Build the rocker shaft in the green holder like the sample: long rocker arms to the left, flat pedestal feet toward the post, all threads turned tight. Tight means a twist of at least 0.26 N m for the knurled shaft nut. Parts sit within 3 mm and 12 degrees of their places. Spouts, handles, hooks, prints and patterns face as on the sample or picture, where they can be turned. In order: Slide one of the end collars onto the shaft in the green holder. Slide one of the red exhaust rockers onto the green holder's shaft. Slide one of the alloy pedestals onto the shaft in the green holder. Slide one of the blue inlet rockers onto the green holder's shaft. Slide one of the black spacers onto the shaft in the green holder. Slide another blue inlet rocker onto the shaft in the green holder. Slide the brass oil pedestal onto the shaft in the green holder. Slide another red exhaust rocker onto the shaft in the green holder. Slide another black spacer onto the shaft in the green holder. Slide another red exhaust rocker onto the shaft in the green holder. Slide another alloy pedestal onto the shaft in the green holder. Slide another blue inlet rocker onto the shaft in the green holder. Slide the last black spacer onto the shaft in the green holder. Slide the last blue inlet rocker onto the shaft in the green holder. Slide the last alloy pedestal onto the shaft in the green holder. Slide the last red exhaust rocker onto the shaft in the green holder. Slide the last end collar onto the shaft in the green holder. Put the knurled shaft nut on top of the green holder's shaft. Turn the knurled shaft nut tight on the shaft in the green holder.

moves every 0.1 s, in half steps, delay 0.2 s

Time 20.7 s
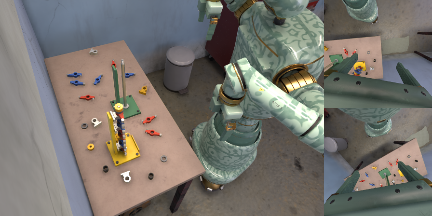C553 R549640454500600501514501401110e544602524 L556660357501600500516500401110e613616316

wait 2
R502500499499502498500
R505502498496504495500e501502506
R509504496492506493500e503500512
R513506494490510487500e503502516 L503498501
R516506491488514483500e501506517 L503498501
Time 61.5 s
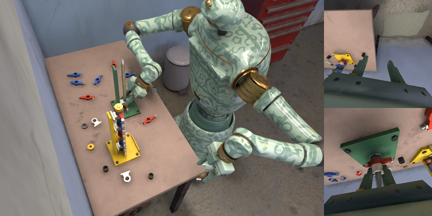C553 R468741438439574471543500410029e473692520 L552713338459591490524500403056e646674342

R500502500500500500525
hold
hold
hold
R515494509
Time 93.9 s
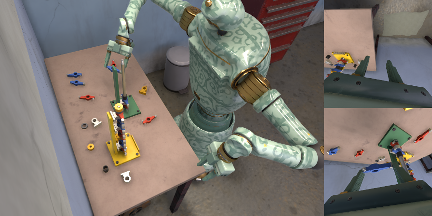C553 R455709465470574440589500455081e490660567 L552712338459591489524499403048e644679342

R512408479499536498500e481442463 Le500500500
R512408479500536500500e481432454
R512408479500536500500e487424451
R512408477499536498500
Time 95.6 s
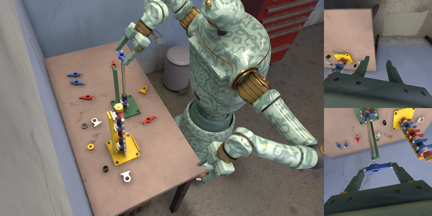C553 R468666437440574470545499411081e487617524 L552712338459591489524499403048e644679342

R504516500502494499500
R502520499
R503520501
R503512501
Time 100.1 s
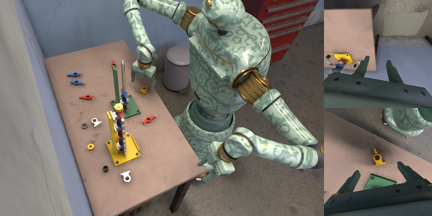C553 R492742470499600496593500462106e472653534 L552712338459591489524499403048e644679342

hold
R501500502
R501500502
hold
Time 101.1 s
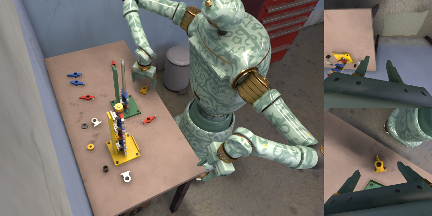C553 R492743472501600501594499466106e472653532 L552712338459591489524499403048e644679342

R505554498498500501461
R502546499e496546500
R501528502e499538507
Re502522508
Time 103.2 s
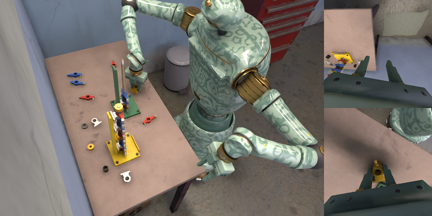C553 R482754471500600500592500461029e471664534 L552712338459591489524500403048e644679342

hold
hold
R500500500500500500527
hold
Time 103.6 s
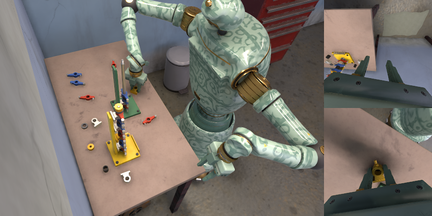C553 R481755471500600500592500461029e471664534 L552712338459591489524499403048e644679342

hold
hold
R500496500495500502500
R500490500485500507500
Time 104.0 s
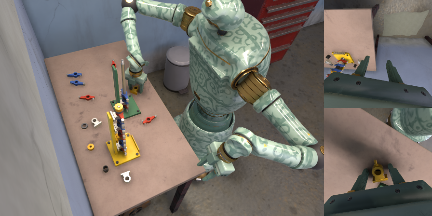C553 R481755471500600500592500461056e471664534 L552712338459591489524500403048e644679342

R500486500478502510500
R500488500471500513500
R499492498465500514500
R499494498465500514500
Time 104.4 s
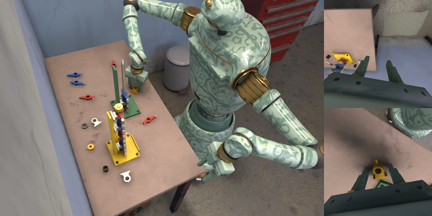C553 R481752471492598482592501461056e474666543 L552712338459591489524500403048e644679342

R499496498465500516500
R499498498465500516500
R497500499465500516500
R497502499464500517500
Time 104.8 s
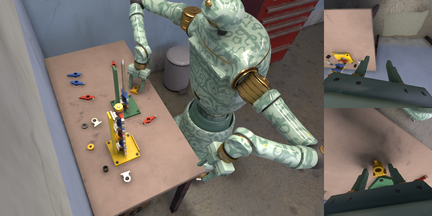C553 R481752470483590460592500461056e482672557 L552712338459591489524500403048e644679342

R499502498466500513500
R500504500476500509500
R498504501484500507500
R500502500
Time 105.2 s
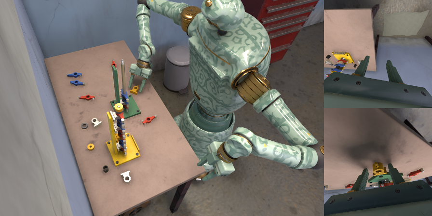C553 R481753470475577441592500461056e490677567 L552712338459591489524500403048e644679342

hold
hold
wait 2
R500500500500500500460
R500500500500500500460
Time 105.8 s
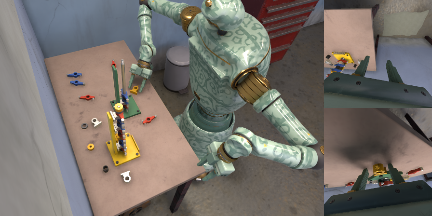C553 R481753470474574438592500461056e491678568 L552712338459591489524499403048e644679342

R500498500500500500460
hold
R500484500
R500456500
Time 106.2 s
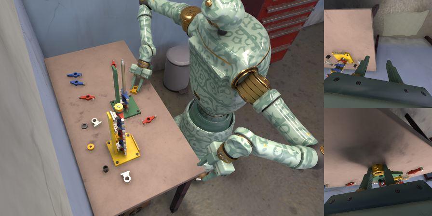C553 R481753470474574438592500460029e491678568 L552712338459591489524499403048e644679342

R486432493500504500500
R463422482500508500500
R440424470502514499500e473466475
R426432459502522499500e459468457
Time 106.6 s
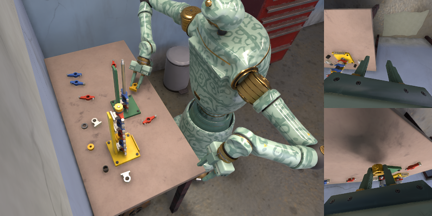C553 R477741468472574439591500458029e491673569 L552712338459591489524499403048e644679342

R432430456500526500500e458468451
R449416462500526500500
R470402468500524500500
R489394472500524500500
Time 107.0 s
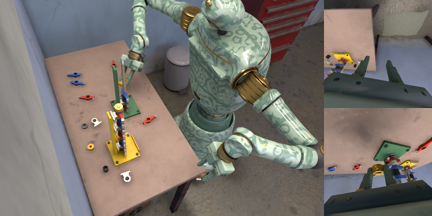C553 R463725459462576446582500443029e483666559 L552712338459591489524499403048e644679342

R502390475500524500500
R505390478500522500500e486432460
R513392481500522500500e492422458
R524394485499524503500e502414455
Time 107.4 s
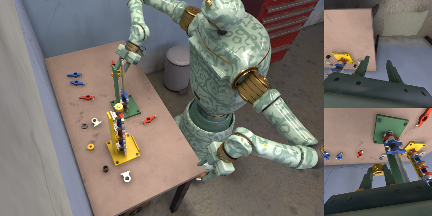C553 R461705454455576453572500430029e479653551 L552712338459591489524499403048e644679342

R533394490499526503500
R537394494498526501500
R531402481498526501500
R521416460498524501500
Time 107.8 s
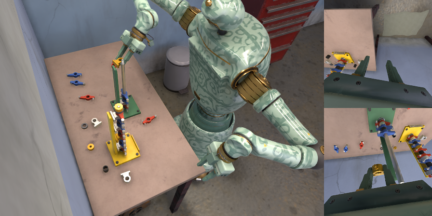C553 R466682452446575462558500418029e481634542 L552712338459591489524499403048e644679342

R507444442501518502500
R493478442501510502500
R487498457
R492502482
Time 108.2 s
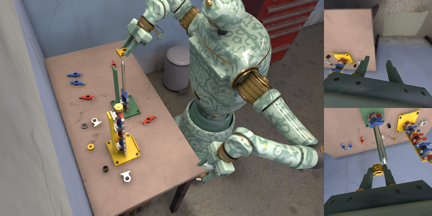C553 R469667442440575471544501410029e484621527 L552712338459591489524499403048e644679342

R498500496
hold
hold
hold
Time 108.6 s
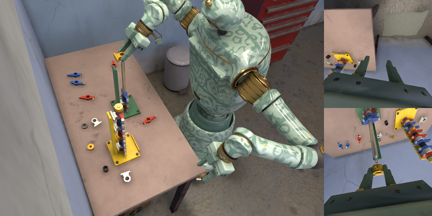C553 R468667438439574471544501410029e484621524 L552712338459591489524499403048e644679342

R501506502497504499500
R501514502497508499500
R501526502
R503536501500502500500
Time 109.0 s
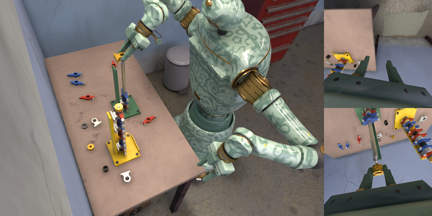C553 R468669438439574472541499409029e484621523 L552712338459591489524499403048e644679342

R501542502
R501546502
R502556499
R502570499
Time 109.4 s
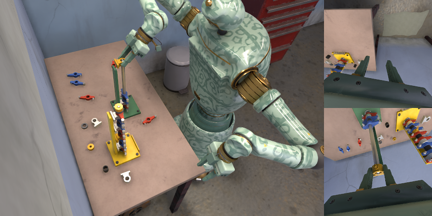C553 R468678438439574473540499408029e481624522 L552712338459591489524500403048e644679342

R500584500
R501596502
R501600502
R503600501
